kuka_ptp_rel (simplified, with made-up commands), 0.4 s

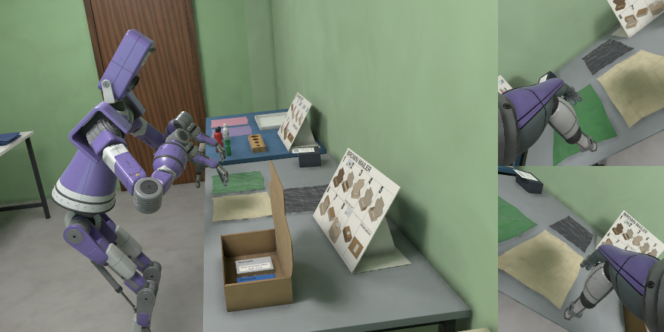R joints 62 47 -45 139 32 -100 62, 421 -142 158, 0 0 -100, 100 1 0, 90, tips 15 -6 124, 21 98 127, 4 99 125, -12 100 122. L joints 52 37 -31 138 25 -107 50, 426 148 157, 0 0 -100, -100 -1 0, 84, tips 15 3 124, 21 -96 126, 4 -97 125, -13 -96 122. Torso joints 444. Base. Camera 469 -1789 779, 6 94 -33, 99 -10 -9

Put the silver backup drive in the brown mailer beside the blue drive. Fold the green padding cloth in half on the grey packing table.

R: PTP_REL {A1 0.00, A2 0.00, A3 0.00, A4 -0.05, A5 0.01, A6 0.03, A7 -0.02}
R: GRIP(89.8)
L: PTP_REL {A1 0.02, A2 -0.02, A3 -0.01, A4 -0.05, A5 0.00, A6 0.01, A7 -0.01}
SET_base({forward -7.9, left 61.1, turn_left 0.06})
